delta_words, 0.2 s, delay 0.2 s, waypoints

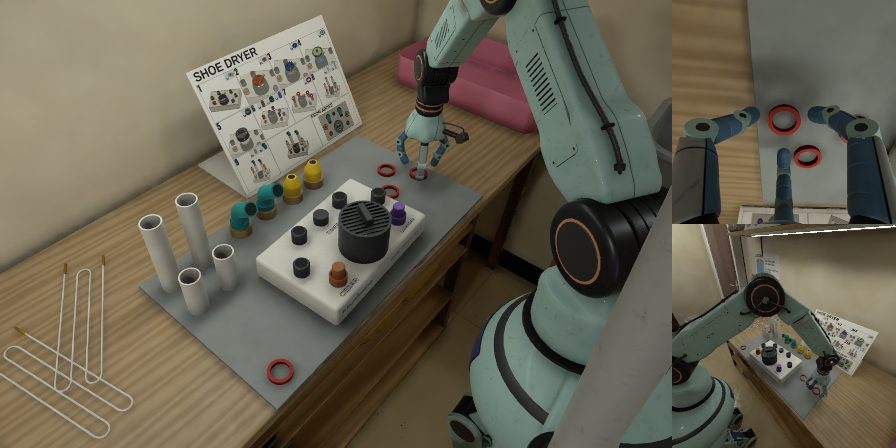R 206 718 935, 0 100 0, -93 -1 -38, 62, tips 0 -39 146, 34 19 147, -34 19 147. Base. Camera 756, 0 70 71, 100 -1 0

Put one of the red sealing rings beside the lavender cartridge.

R down 10 near 1 tipaway 0 close 9t500505500i496498500m504498500 B500500500
